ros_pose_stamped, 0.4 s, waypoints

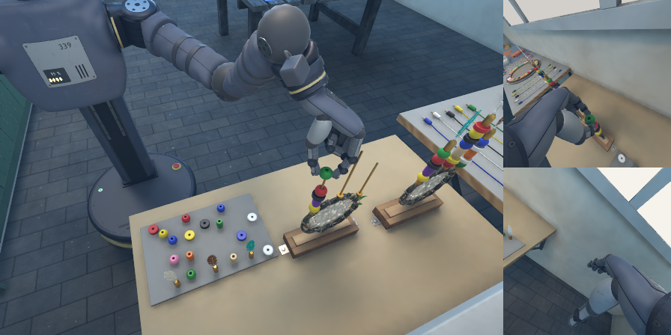R 541 -220 1034, 0 0 -100, 100 0 0, 96, tips 15 -12 123, 21 106 124, 4 106 125, -13 107 122, -28 104 102. L 710 414 1019, 27 -20 -94, -54 -84 3, 9, tips 15 -30 124, 15 -63 125, 7 -45 63, -10 -43 56, -22 -41 51. Base. Camera 907 179 1362, -57 27 -77, 41 91 2
right_pose: {position: {x: 0.5405, y: -0.2204, z: 1.0342}, orientation: {x: -0.707, y: -0.707, z: 0.000, w: 0.000}}
right_gripper: {position: 0.0960}
right_thumb: {thumb_x: 0.0149, thumb_y: -0.0121, thumb_z: 0.1231}
right_index: {index_x: 0.0211, index_y: 0.1057, index_z: 0.1242}
right_middle: {middle_x: 0.0040, middle_y: 0.1063, middle_z: 0.1253}
right_ring: {ring_x: -0.0125, ring_y: 0.1067, ring_z: 0.1216}
right_little: {little_x: -0.0282, little_y: 0.1044, little_z: 0.1022}
left_pose: {position: {x: 0.7095, y: 0.4143, z: 1.0194}, orientation: {x: 0.947, y: -0.275, z: 0.157, w: 0.060}}
left_gripper: {position: 0.0090}
left_thumb: {thumb_x: 0.0147, thumb_y: -0.0299, thumb_z: 0.1238}
left_index: {index_x: 0.0152, index_y: -0.0629, index_z: 0.1251}
left_middle: {middle_x: 0.0067, middle_y: -0.0449, middle_z: 0.0625}
left_ring: {ring_x: -0.0098, ring_y: -0.0428, ring_z: 0.0560}
left_little: {little_x: -0.0217, little_y: -0.0414, little_z: 0.0508}
base: {forward: 0.0000, left: 0.0000, turn_left: 0.000}

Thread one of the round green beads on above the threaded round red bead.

right_pose: {position: {x: 0.5409, y: -0.2191, z: 1.0349}, orientation: {x: -0.707, y: -0.707, z: 0.000, w: 0.000}}
right_thumb: {thumb_x: 0.0149, thumb_y: -0.0120, thumb_z: 0.1231}
left_pose: {position: {x: 0.7103, y: 0.4162, z: 1.0114}, orientation: {x: 0.947, y: -0.274, z: 0.159, w: 0.059}}
left_gripper: {position: 0.0000}
left_thumb: {thumb_x: 0.0161, thumb_y: -0.0382, thumb_z: 0.1217}
left_index: {index_x: 0.0162, index_y: -0.0553, index_z: 0.1230}
left_middle: {middle_x: 0.0067, middle_y: -0.0450, middle_z: 0.0624}
left_ring: {ring_x: -0.0100, ring_y: -0.0422, ring_z: 0.0565}
left_little: {little_x: -0.0210, little_y: -0.0405, little_z: 0.0515}
base: {forward: 0.0004, left: 0.0000, turn_left: 0.001}
